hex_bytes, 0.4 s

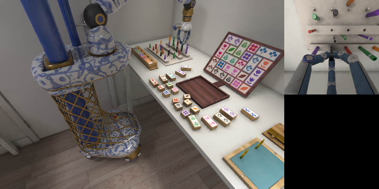R 295 422 1071, 0 100 0, 7 0 100, 8, tips 0 -13 146, 10 6 146, -10 6 146. Base. Camera 1312, -1 65 76, 100 2 0

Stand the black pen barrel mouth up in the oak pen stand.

80C804708800800800FFF8008127EE7EA7F57F18137F07F1800800800
